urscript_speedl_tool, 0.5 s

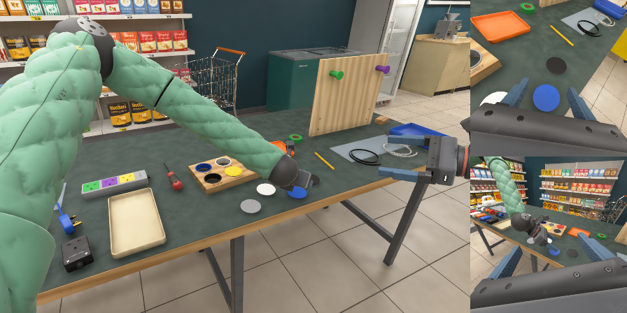R 364 303 533, -80 20 57, 52 -27 81, 110. L 202 491 699, 42 62 67, 85 0 -53, 76. Camera 550, 0 50 87, 100 0 0

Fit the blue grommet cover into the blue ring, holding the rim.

speedl(in_tool([0.000, 0.000, 0.000, 0.00, 0.00, 0.00]), a=5) # right
rq_move(0) # right
speedl(in_tool([-0.012, 0.004, 0.008, -0.14, 0.00, 0.11]), a=5) # left
rq_move(79) # left
